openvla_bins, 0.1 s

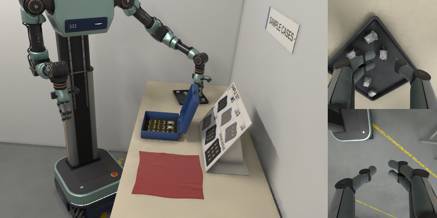R -474 33 1402, -5 88 48, 59 41 -70, 23, tips 0 -21 145, 12 20 147, -12 20 147. L 207 -92 1874, -6 88 47, -52 37 -77, 28, tips 0 23 146, 12 -22 146, -12 -22 147. Base. Camera 845, 5 -88 -47

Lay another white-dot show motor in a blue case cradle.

128 128 128 128 128 128 47 128 128 128 128 128 128 128 128 128 128 130 129 128 129 127 57 128 128 128 128 128 128 128 128 128 128 128 128
